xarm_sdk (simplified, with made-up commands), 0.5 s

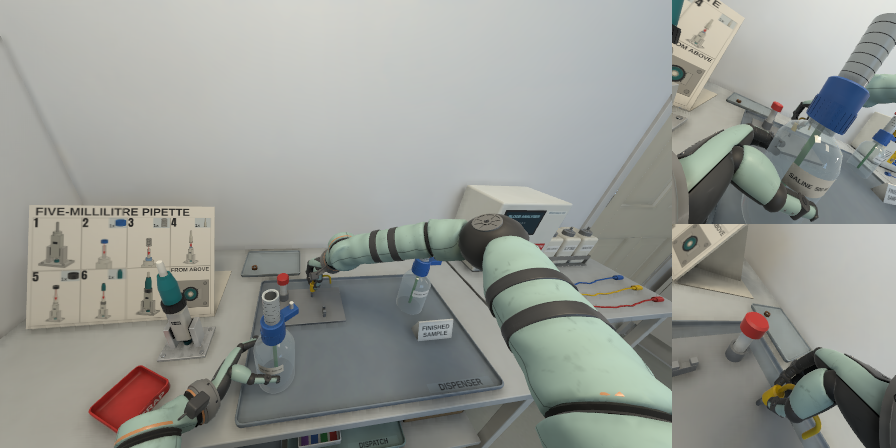R 653 -223 64, 0 9 -100, 99 12 1, 10, tips 13 28 104, 17 53 105, 3 49 105. L 474 -70 68, -10 -96 -26, -99 11 0, 75, tips 13 3 105, 18 -86 105, 3 -83 106. Base. Head -25 18. Camera 182 -40 542, 79 -40 -47, -41 -91 8
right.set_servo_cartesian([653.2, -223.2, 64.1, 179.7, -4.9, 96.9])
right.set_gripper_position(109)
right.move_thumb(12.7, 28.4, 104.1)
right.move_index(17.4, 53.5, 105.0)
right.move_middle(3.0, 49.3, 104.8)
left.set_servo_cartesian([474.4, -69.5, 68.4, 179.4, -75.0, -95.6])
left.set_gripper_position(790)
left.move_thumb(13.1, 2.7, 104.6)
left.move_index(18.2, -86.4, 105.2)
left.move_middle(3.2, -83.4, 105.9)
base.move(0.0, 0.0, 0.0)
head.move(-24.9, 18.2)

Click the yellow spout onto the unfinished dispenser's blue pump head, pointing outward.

right.set_servo_cartesian([611.7, -210.5, 157.5, 179.2, -2.3, 111.6])
right.set_gripper_position(0)
right.move_thumb(14.6, 44.3, 98.1)
right.move_index(16.9, 42.1, 101.8)
right.move_middle(4.0, 44.1, 102.7)
left.set_servo_cartesian([474.4, -69.8, 68.0, 179.0, -74.9, -95.2])
left.set_gripper_position(631)
left.move_thumb(13.1, -32.3, 102.6)
left.move_index(17.9, -74.3, 108.2)
left.move_middle(4.2, -68.4, 104.9)
base.move(0.0, -0.1, 0.0)
